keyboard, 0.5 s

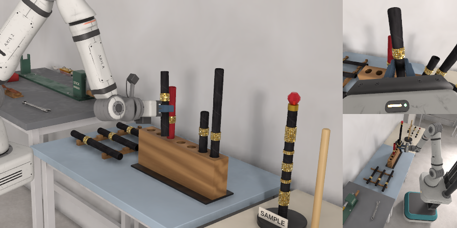R -2 473 1611, 70 18 69, 72 -22 -66, 24. Camera 720, 1 29 96, 100 -3 0

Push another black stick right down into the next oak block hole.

> d78 f2 s11 i14 e4 j1 x6
